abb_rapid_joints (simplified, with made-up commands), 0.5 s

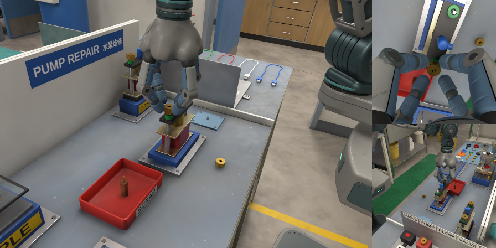R joints 5 -57 24 85 0 71 -113, 486 317 150, 0 0 -100, -97 25 0, 28, tips 0 -24 158, 23 0 158, 0 23 157, -23 0 157. Torso joints 537. Camera 186 699 408, 47 -70 -54, -80 -60 7
MoveAbsJ [5.3,-57.2,24.5,84.9,0.0,70.8,-113.5], v10, fine, tool0;
g_MoveTo 28.2;
Set_thumb [0.0,-24.0,157.8];
Set_index [23.3,0.0,157.5];
Set_middle [0.0,23.2,157.3];
Set_ring [-23.2,0.0,157.2];
Set_torso [537.0];

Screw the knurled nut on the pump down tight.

MoveAbsJ [7.5,-59.9,26.3,83.5,0.3,70.4,-162.1], v30, fine, tool0;
Set_thumb [0.0,-23.9,157.8];
Set_index [22.7,0.0,157.4];
Set_middle [0.0,22.9,157.2];
Set_ring [-23.3,0.0,157.1];
